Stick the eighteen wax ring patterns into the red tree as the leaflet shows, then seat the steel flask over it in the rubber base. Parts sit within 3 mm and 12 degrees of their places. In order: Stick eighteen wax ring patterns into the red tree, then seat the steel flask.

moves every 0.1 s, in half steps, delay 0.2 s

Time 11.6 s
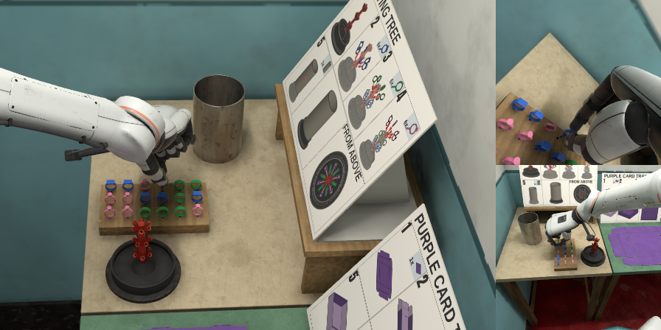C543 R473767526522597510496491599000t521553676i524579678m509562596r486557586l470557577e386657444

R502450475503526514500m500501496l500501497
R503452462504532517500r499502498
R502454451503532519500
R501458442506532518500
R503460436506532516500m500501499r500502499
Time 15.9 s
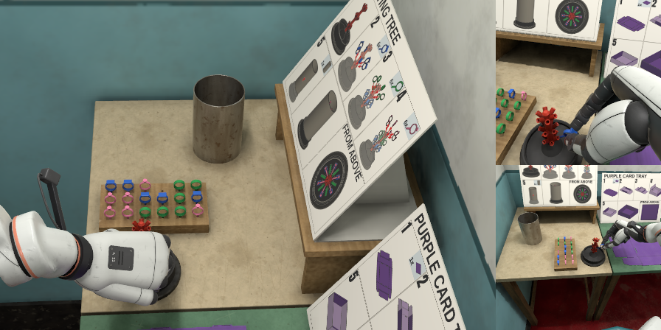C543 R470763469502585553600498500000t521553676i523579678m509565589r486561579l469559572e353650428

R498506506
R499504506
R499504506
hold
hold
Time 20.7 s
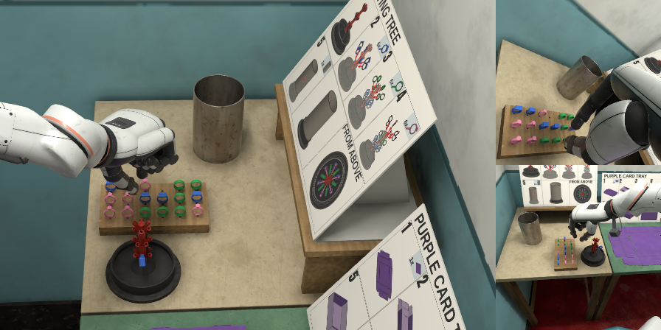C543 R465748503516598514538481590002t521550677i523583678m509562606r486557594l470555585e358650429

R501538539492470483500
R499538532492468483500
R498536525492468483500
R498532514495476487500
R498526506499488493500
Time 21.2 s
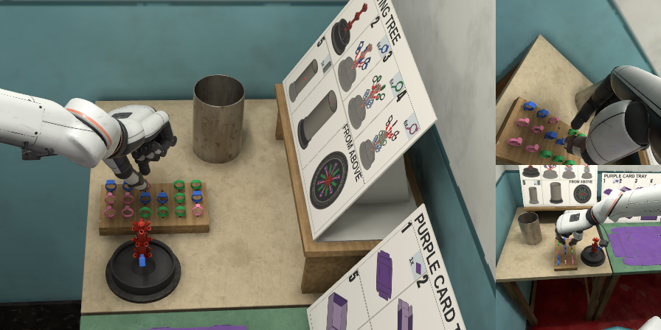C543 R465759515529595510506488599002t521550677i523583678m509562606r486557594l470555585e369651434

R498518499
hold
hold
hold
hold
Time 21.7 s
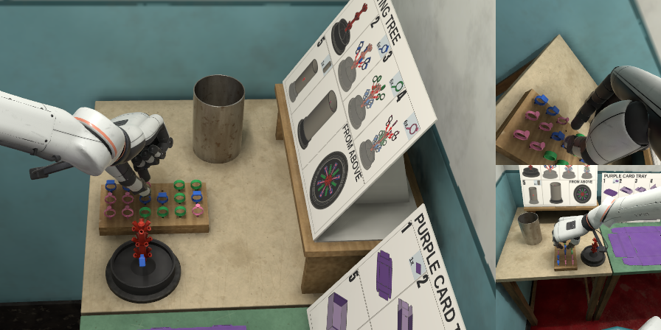C543 R466765517534594511494491599002t521550677i523583678m509562606r486557594l470555585e373652437

R499512497
R499526497
R501528498
R501522498
R499516497
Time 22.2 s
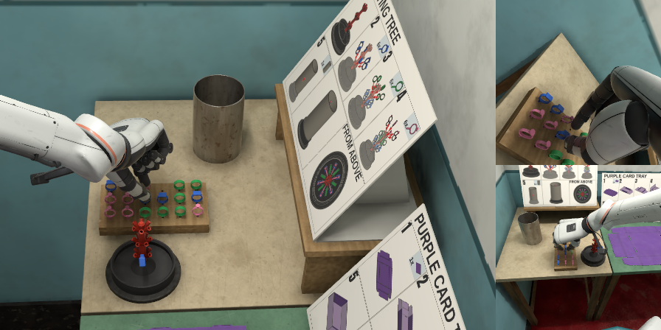C543 R466769517533594511494491599002t521550677i523583678m509562606r486557594l470555585e375652438

R499508497
hold
hold
R498498499
hold
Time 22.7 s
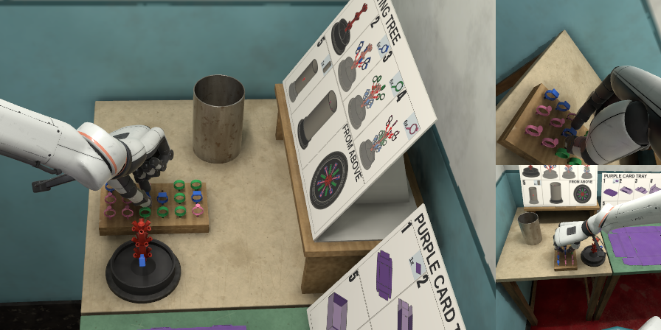C543 R466772517533594511494491599002t521550677i523583678m509562606r486557594l470555585e377653439

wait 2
Rt500505500i500496500
hold
Rt500505500i500496500
Rt500502499i500498499
Rt501505498i501495498m500500497r500500498l500500498
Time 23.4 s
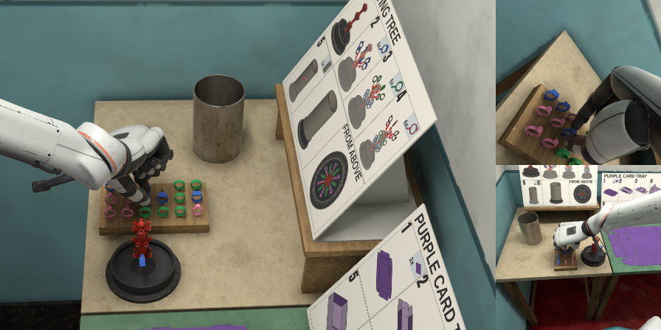C543 R466772517534594511494491599000t521552677i523581678m509562606r486557594l470555585e377653439

Rt501509497i502491497m500499495r500500496l501500496
R499496497t501510497r500500496l501501496
R499490497m500500495r500500496l501501496
R500482500m500500495r500500496l501501496
R500472500i501491497r500500496
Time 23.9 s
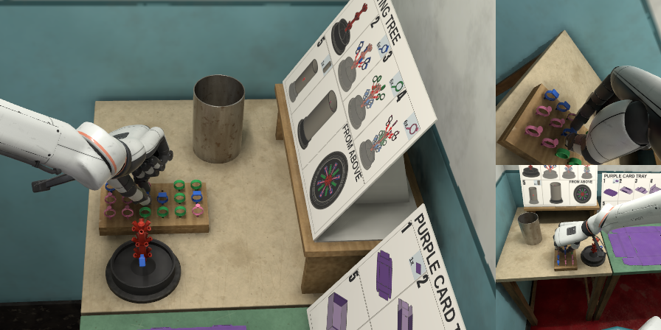C543 R466772517534594511494491599000t522553676i523580678m509561601r486557590l470556581e376653439

R498460499m500500496r500501496l500501497
R499452497m500500496r499501496l500501497
R506448492499504506500
R516450478499512517500m500500496r499501496l500501497
R527454462499518523500
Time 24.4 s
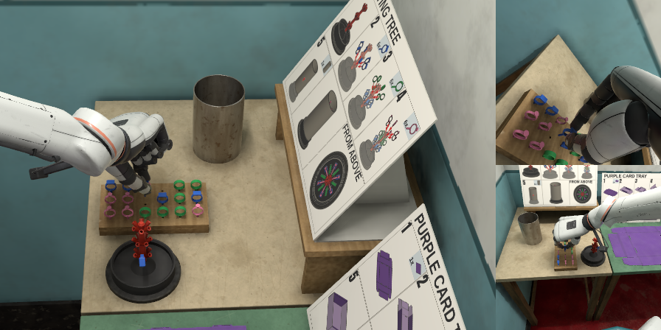C543 R466763517534593511494491599000t522553676i523580678m509562595r486558584l470558576e372652436

R537460448499520528500m500501497r500502498l500501498
R543466440499520532500
R547474431501522533500m500502498r500502499
R547484425501522533500
R546492424504522532500
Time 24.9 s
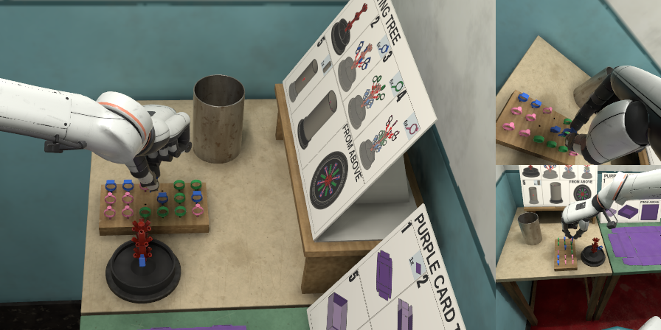C543 R472751506514599507511491599000t522553676i523580678m509563590r486560580l469559572e375652435

R544500423504522532500
R539508423504522532500
R532516429506522531500
R526524433507522529500
R516528446508520527500
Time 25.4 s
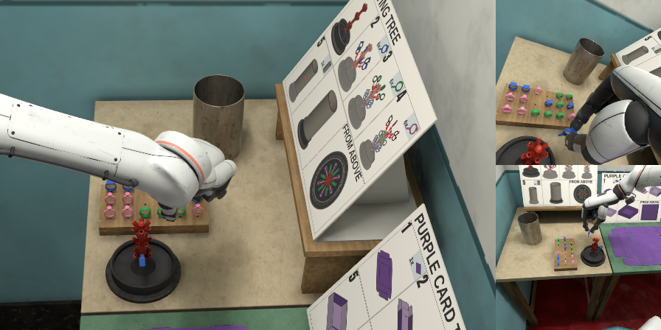C543 R483750486485598512534494594000t522553676i523580678m509564589r486561580l469559572e389657432

R507530459509516525500
R492532477506512516500
R477534497501506507500
R472526510
R479518508
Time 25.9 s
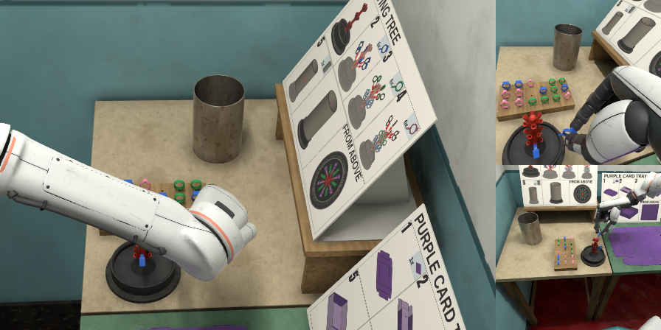C543 R485757474465591524550496586000t522553676i523580678m509564589r486561580l469559572e400662428

R488510503
R493502501
hold
hold
R498500499
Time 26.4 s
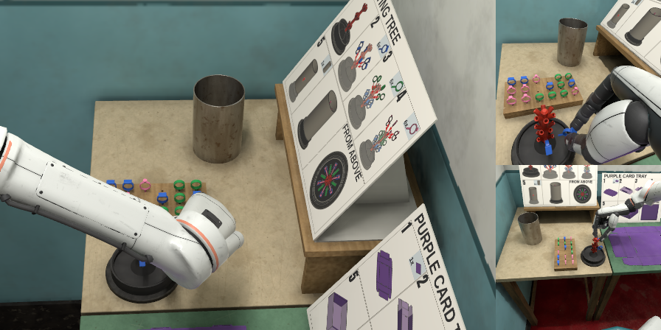C543 R481762475465590524551497586000t522553676i523580678m509564589r486561580l469559572e399661428

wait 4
R491500501
R486502503
R488504503
R493504501
R493504501
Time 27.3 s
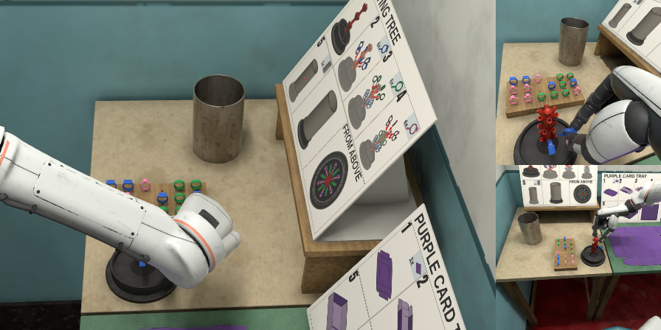C543 R479762476465590524551497586000t522553676i523580678m509564589r486561580l469559572e398660428

R492504503
R492504503
R493506501
R493506501
R493504501
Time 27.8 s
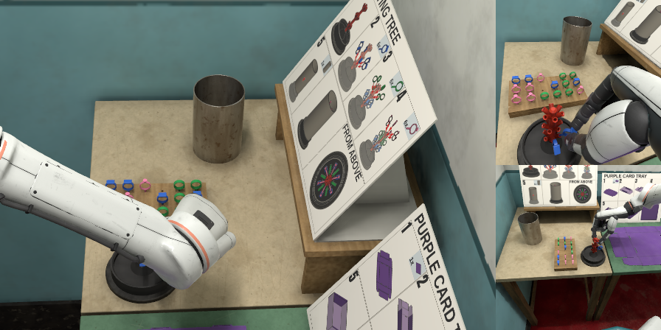C543 R478764476465590524551497586000t522553676i523580678m509564589r486561580l469559572e397660429

hold
hold
hold
Rt501505499i500496499
Rt501500500i500499500
Rt500499500i500501500
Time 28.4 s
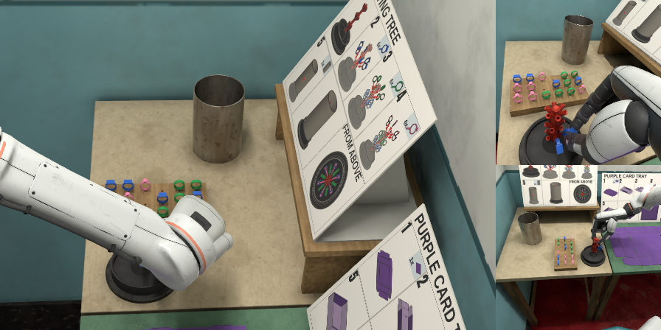C543 R477765477465591524551497586000t521554676i523580678m509564589r486561580l469559572e397660429

Rt500498500i500501500
Rt500498500i500502500
Rt500497500i500503500
Rt500497500i499504500
Rt500497500m500500503r500498506l500499502
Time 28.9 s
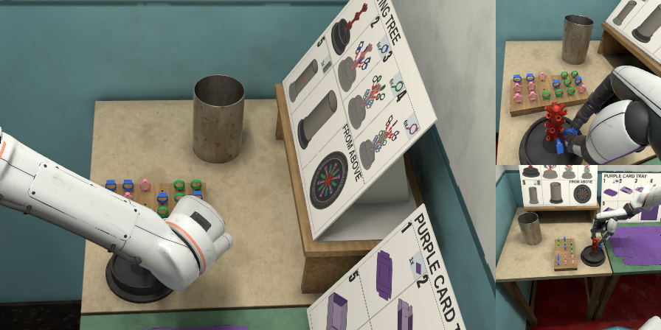C543 R477765477465590524551497586001t521551677i523582678m509564589r486561580l469559572e397660429

Ri499502500m500498510r500498505l501497508
Rt500498500m500499507r500496506l501498505
Ri500501500m500499509r500499508
Rm499501505r500499506l501498504
Rm500500503r500501505
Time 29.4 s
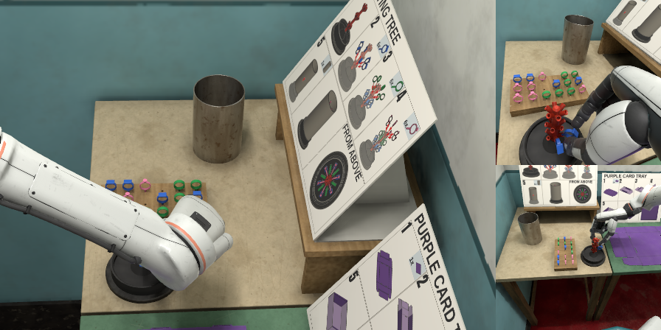C543 R477765477465591524551497586006t521547677i522586678m509563597r486558586l469556578e397660429

Rm500500503r500500503
Rm500500503l500500502
R501496498t501501500i500499500m500499504l500501503
R504490495t501505499i501495499m500499501r500500499l500501501
R512484492t500502500i500498500m500499501r499500500l500501501
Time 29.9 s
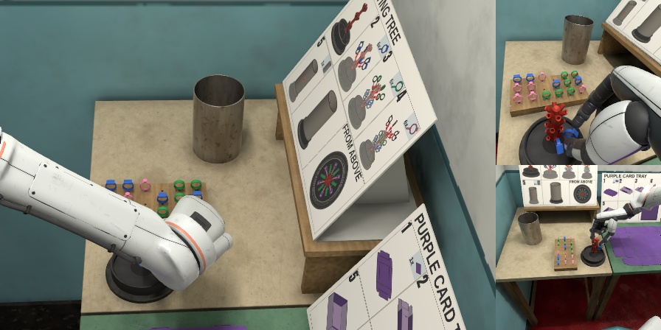C543 R477765477465591524551497586007t521546677i522587678m509563604r486557594l470554583e397660429

R519476491t500502500i500498500
R518472499498496495500t500504499i500496499m500500498r500500498l501500498
R513472516495490487500t500501500i500499500m500501500r501500500l501500500
R505474535492484479500t500499500
R500476550490480472500
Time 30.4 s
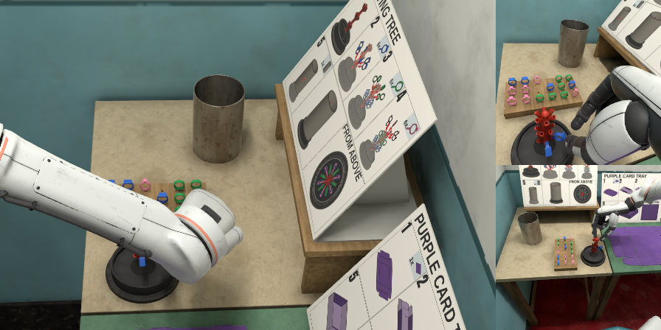C543 R481760476467592522549497587000t522551676i523582677m509562604r486557592l470556583e398660428

R492480560491478470500l500500501
R487484566494478469500
R483490571496480468500
R477498575496480468500
R471504573496478468500
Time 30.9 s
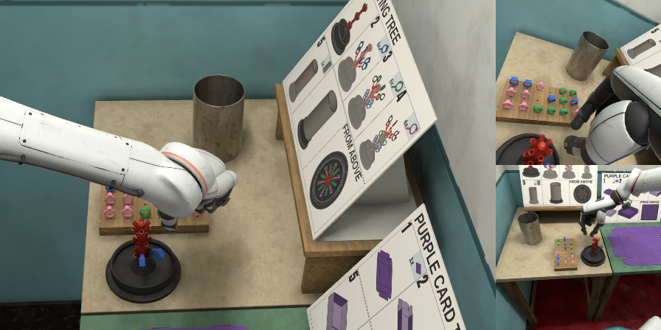C543 R482755491489599510530494595002t522549676i523583678m509562605r486557594l470555585e391657434

R470508570499478467500
R471512564501480468500
R469520558503480468500
R472522549504480471500
R477524538503482473500
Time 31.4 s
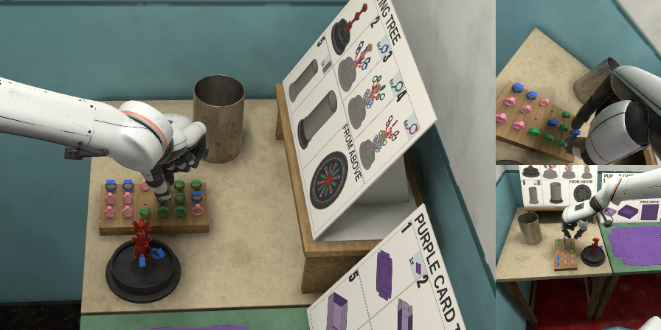C543 R476758510518598507507492599002t522549676i523583678m509562605r486557594l470555585e381654437

R483524525502486479500
R490524509
R498518499
hold
hold
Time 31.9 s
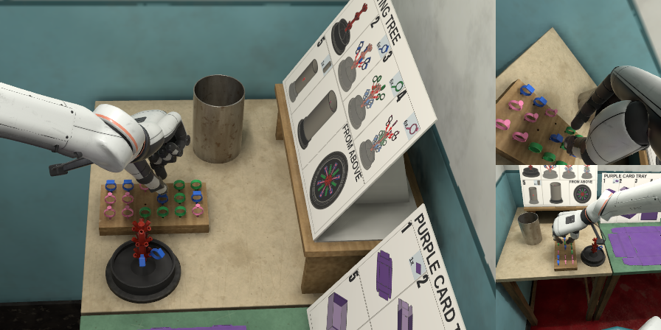C543 R473764518533594510494491599002t522549676i523583678m509562605r486557594l470555585e378654439

hold
R499498497
hold
R499498497
R499496497
hold
R499498497
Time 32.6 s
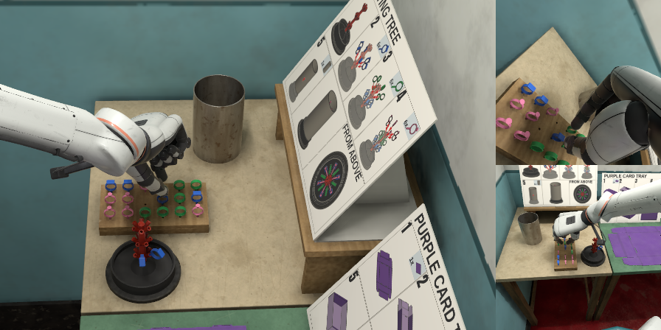C543 R473765518533594511494490599002t522549676i523583678m509562605r486557594l470555585e379654439

hold
R499502497
R502514496
R502526494
R500528496
R499522497
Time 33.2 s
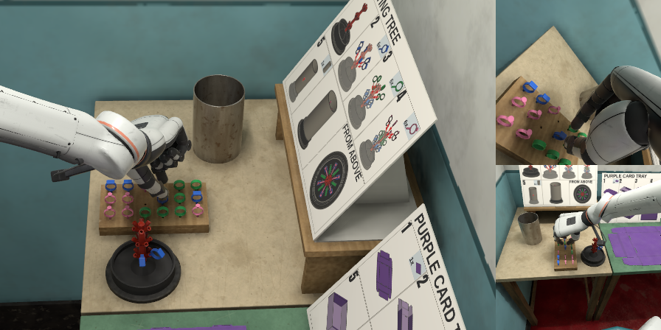C543 R474767517533594511494490599002t522549676i523583678m509562605r486557594l470555585e380654439

R498514499
R498508499
hold
hold
hold
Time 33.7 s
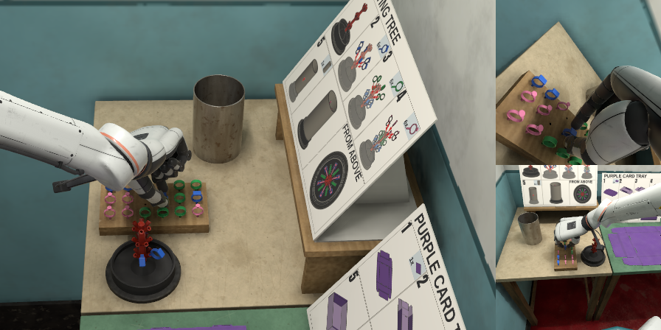C543 R474772517533594511494491599002t522549676i523583678m509562605r486557594l470555585e382655441

Rt500504500i500496500
hold
Ri501495500
Rt499500500i500498499
Rt500504499i501495498m500499499r499500499l500500499
Rt501508497i501492497m500499495r500500496l501500496
